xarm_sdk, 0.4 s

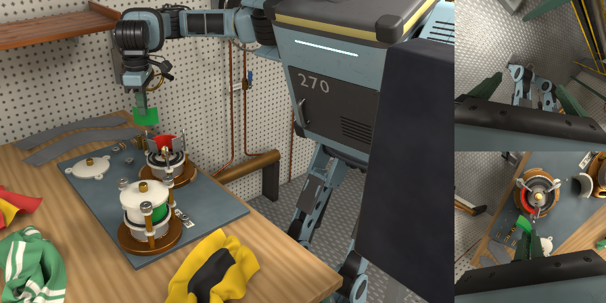R 414 -389 998, 0 -1 -100, 76 65 -1, 5. L 153 221 708, 8 -29 -95, 37 -88 30, 110. Base. Camera 976 542 1487, -59 -63 -51, -72 69 -3
right.set_servo_cartesian([414.2, -388.8, 997.6, -179.7, 0.2, 130.2])
right.set_gripper_position(40)
left.set_servo_cartesian([153.3, 221.5, 708.0, 162.4, 2.0, 22.3])
left.set_gripper_position(850)
base.move(0.0, 0.0, 0.0)

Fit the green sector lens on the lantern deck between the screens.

right.set_servo_cartesian([394.4, -320.2, 1017.7, -179.9, 0.4, 177.1])
right.set_gripper_position(0)
left.set_servo_cartesian([153.3, 221.3, 708.0, 162.4, 2.0, 22.3])
base.move(-0.2, -0.2, 0.0)
